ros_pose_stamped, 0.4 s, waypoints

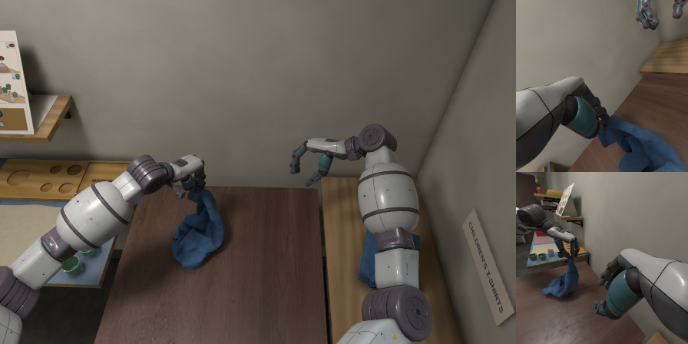R 829 -447 299, -17 49 -85, 80 57 17, 36, tips 21 30 153, 29 86 155, 6 86 154. L 883 -117 226, 14 -11 -98, -80 57 -18, 0, tips 20 -47 153, 31 -63 155, 6 -62 154. Base. Camera 55 -253 1218, 66 -5 -75, -10 -100 -2
right_pose: {position: {x: 0.8292, y: -0.4468, z: 0.2993}, orientation: {x: -0.423, y: -0.865, z: -0.189, w: 0.192}}
right_gripper: {position: 0.0358}
right_thumb: {thumb_x: 0.0214, thumb_y: 0.0298, thumb_z: 0.1531}
right_index: {index_x: 0.0294, index_y: 0.0862, index_z: 0.1545}
right_middle: {middle_x: 0.0061, middle_y: 0.0858, middle_z: 0.1543}
left_pose: {position: {x: 0.8833, y: -0.1171, z: 0.2262}, orientation: {x: -0.454, y: 0.886, z: -0.081, w: 0.037}}
left_gripper: {position: 0.0000}
left_thumb: {thumb_x: 0.0202, thumb_y: -0.0467, thumb_z: 0.1535}
left_index: {index_x: 0.0311, index_y: -0.0627, index_z: 0.1550}
left_middle: {middle_x: 0.0060, middle_y: -0.0616, middle_z: 0.1540}
base: {forward: 0.0000, left: 0.0000, turn_left: 0.000}

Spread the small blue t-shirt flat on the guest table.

right_pose: {position: {x: 0.8237, y: -0.4261, z: 0.3081}, orientation: {x: -0.435, y: -0.845, z: -0.207, w: 0.231}}
right_gripper: {position: 0.0359}
right_thumb: {thumb_x: 0.0215, thumb_y: 0.0294, thumb_z: 0.1538}
right_index: {index_x: 0.0294, index_y: 0.0864, index_z: 0.1546}
right_middle: {middle_x: 0.0061, middle_y: 0.0860, middle_z: 0.1543}
left_pose: {position: {x: 0.8580, y: -0.1030, z: 0.2917}, orientation: {x: -0.400, y: 0.906, z: -0.127, w: 0.045}}
left_thumb: {thumb_x: 0.0258, thumb_y: -0.0807, thumb_z: 0.1388}
left_index: {index_x: 0.0283, index_y: -0.0395, index_z: 0.1443}
left_middle: {middle_x: 0.0068, middle_y: -0.0517, middle_z: 0.1486}
